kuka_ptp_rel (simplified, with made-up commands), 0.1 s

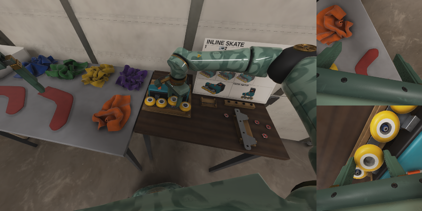R joints 97 33 -100 97 -122 95 -77, 504 -147 888, 0 0 -100, 92 38 0, 59. L joints 146 66 -116 118 155 -120 117, 398 320 1108, 0 0 -100, -45 89 0, 110. Torso joints 289. Base. Camera 160 -12 1316, 60 -10 -80, -16 -99 0

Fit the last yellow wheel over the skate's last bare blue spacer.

R: PTP_REL {A1 -0.85, A2 -0.08, A3 -0.24, A4 -0.28, A5 -0.41, A6 -0.83, A7 0.31}
R: GRIP(48.8)
